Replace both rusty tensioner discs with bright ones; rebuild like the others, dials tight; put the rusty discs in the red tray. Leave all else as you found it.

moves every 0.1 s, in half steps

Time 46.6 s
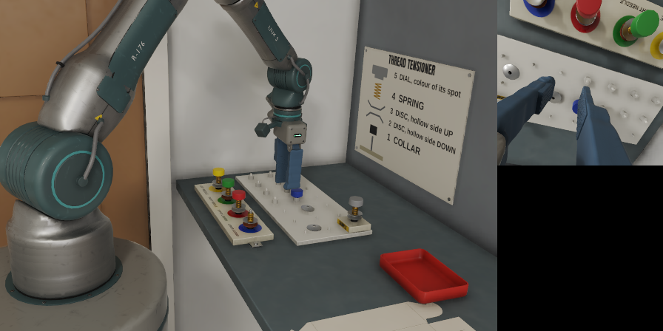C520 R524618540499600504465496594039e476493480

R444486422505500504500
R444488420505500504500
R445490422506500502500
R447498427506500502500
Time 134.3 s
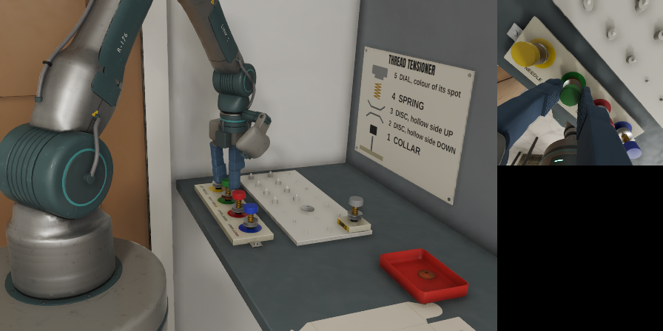C520 R496622542500600500576500435028e463489483

R497498500500500500510
hold
hold
hold
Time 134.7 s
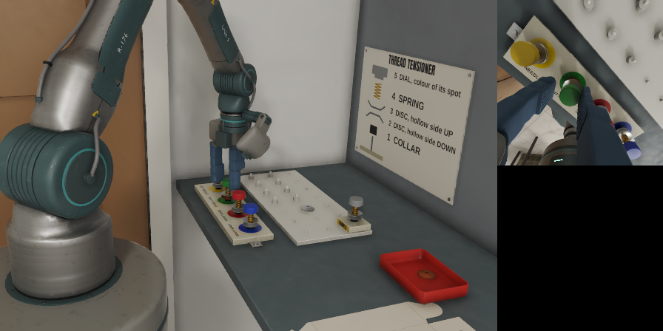C520 R496622542500600500576500435038e463489483

R497496500
R500496497
R502496493502510499500
R497496490502550499500
R489496488500594500500
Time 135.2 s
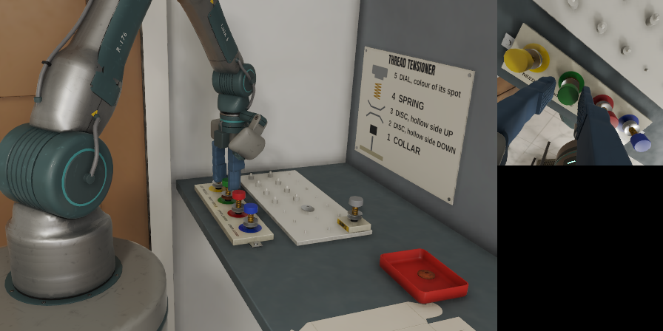C520 R496622540500600501558500418038e463488482

R482498490500616500500
R481500494500620500500
R480498498500622500500
R480498503500622500500
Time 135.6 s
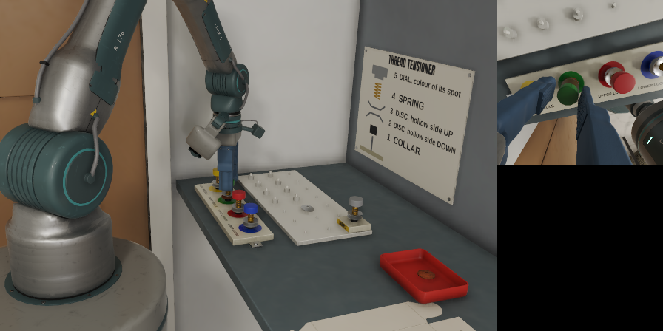C520 R492622540501600500472501404038e461487481

R481498507500620500500
R484498509500620500500
R487496512500620500500
R492496515501620501500
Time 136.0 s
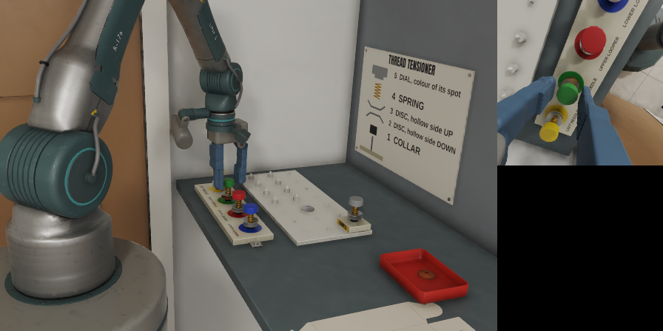C520 R489622542501600500408500462038e460488483

R496498516502620501500
R499498516501620498500
R501498518500620498500
R507498517502620500500
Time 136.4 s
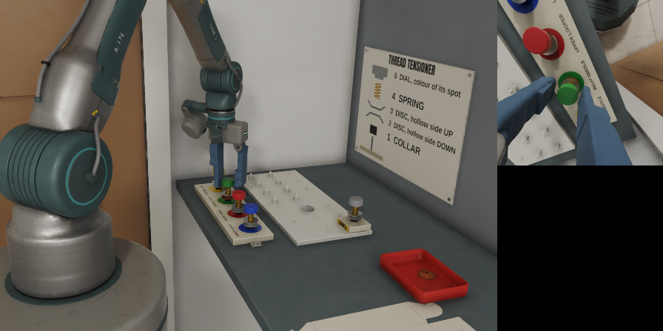C520 R489622546501600500413501549038e460489485

R512498513502620499500
R514498510502620499500
R515496508501620499500
R517496503500620500500
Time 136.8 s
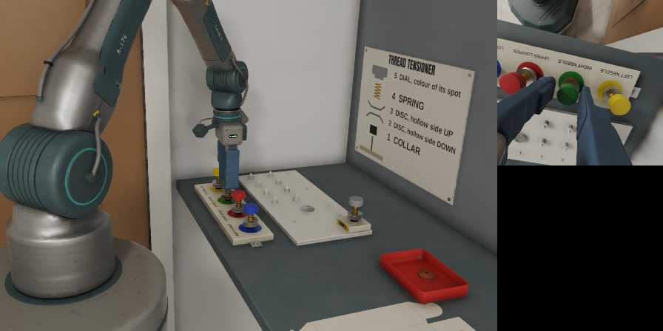C520 R493622548500600500483500599038e461491486

R517498499500620500500
R518498495502620498500
R514498489502620498500
R512496486500620500500
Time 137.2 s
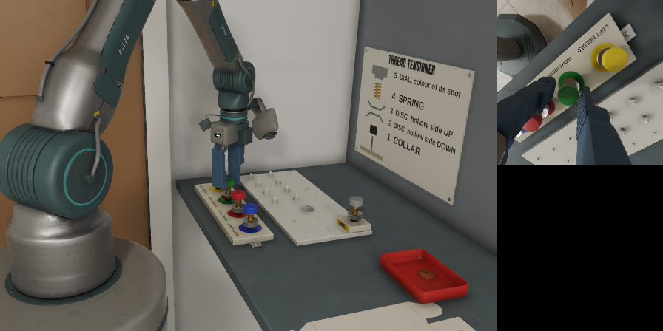C520 R496622547500600500567500574038e463491486

R511498485500620500500
R509498484500620497500
R503498481499620497500
R497496481500612500500
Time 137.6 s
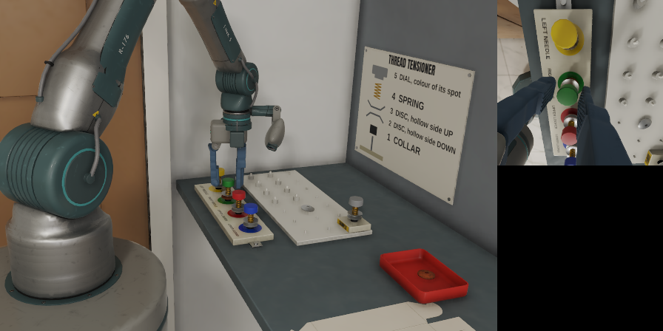C520 R498622544501600500600499495038e464490484

R493498488500570500500
R491498495
R492498500
hold
R496498499500500500500
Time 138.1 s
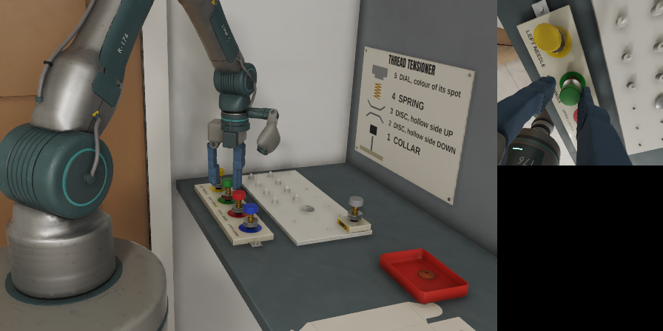C520 R497622543501600500597499474038e463489484

hold
hold
R496498499500498500462
hold
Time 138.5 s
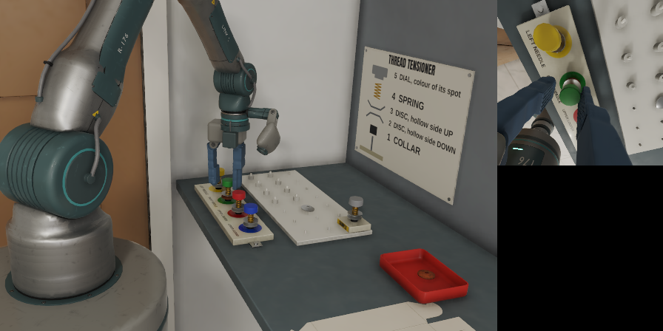C520 R497622543501600500597499474037e463489484

hold
hold
R496498501501494502500
R497498503501470502500
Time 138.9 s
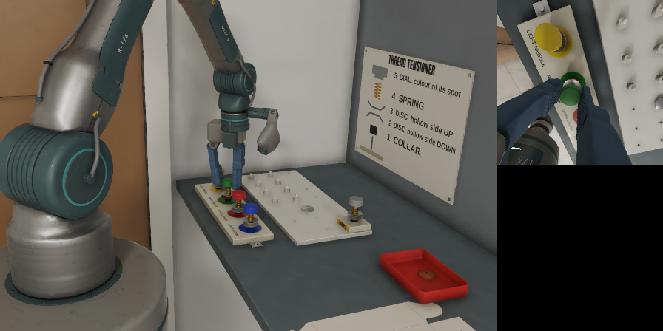C520 R497622543501600500598499478028e463489484

R498498507501438502500
R496496511500410502500
R494496512500390502500
R490496511500382502500
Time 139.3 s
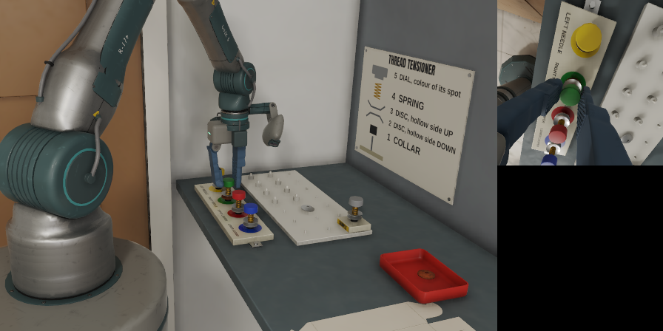C520 R497622546501600500589499546028e463490485

R488496510499382502500
R486496507499382502500
R484496504499382501500
R484496501498382501500
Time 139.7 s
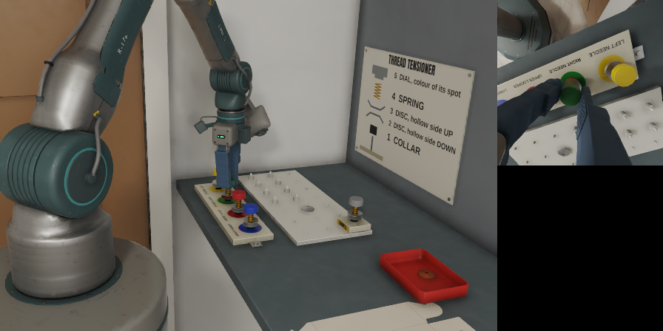C520 R494622547501600501521499598028e462490485

R484496497498382501500
R483496494498382500500
R485496492498382500500
R487496489497382501500
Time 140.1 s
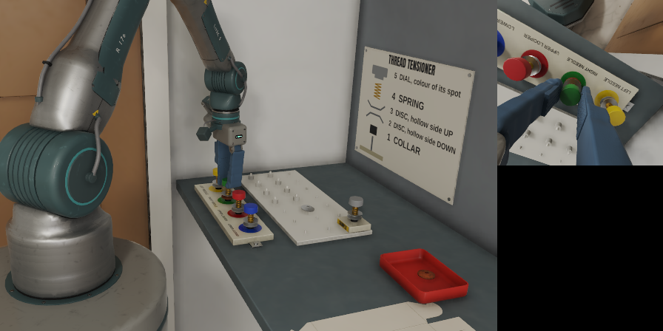C520 R491622547501600502438499578028e461490485

R490498486497382501500
R493498485497382500500
R495498484497382499500
R498498484497382499500
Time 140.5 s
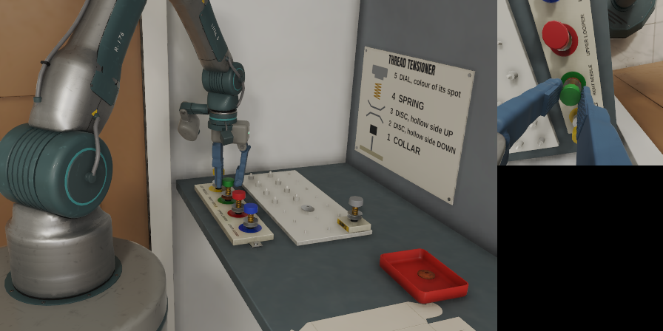C520 R490622544500600501400500502028e460489484

R502498484498382498500
R505498484498382498500
R508498488499382497500
R510498490498382499500
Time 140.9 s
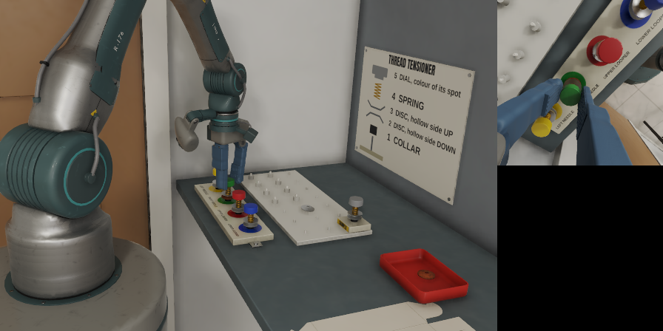C520 R491622541500600500435500424028e461488482

R512498492500382500500
R514498495500382500500
R513498499499384498500
R512498502500384498500
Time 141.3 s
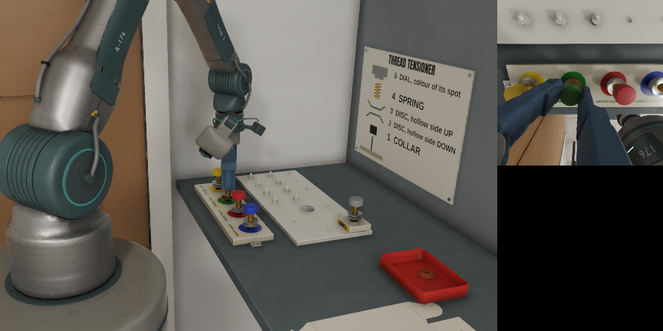C520 R494622540500600500516500401028e462488482

R512498505500384498500
R509496507501400498500
R506496505501422498500
R502496504501456498500
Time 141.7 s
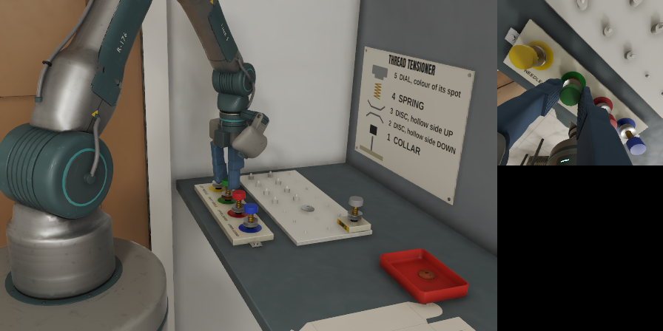C520 R496622541500600500574500433028e463489483

R499496501501484499500
hold
hold
R497496500500500500510
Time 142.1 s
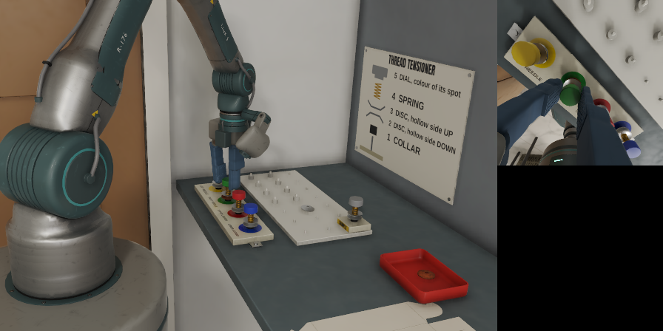C520 R496622542500600500576500435028e463489483

hold
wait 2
R497496500
R500496497
R502496493502510499500
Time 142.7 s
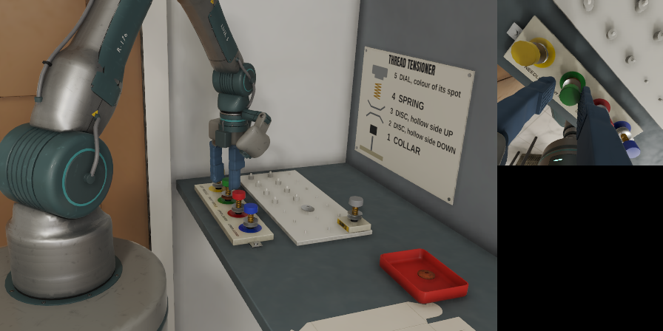C520 R496622541500600500576500435038e463489483

R497498490502552499500
R489498488500596500500
R482498490500616500500
R480498494500620500500
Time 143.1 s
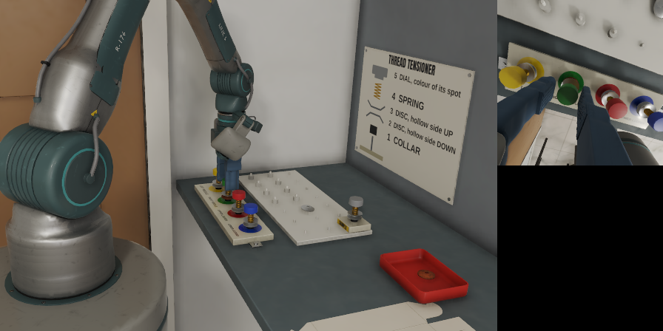C520 R495622540501600500527500404038e462488481

R480498498500620500500
R480498503500620500500
R481498505500620500500
R484498509502620499500
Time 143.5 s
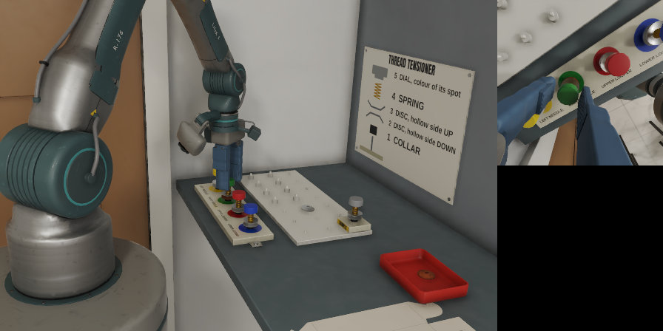C520 R491622540501600500442500419038e460487482

R488496514502620499500
R491496516501620501500
R496498516502620501500
R499498516500620500500
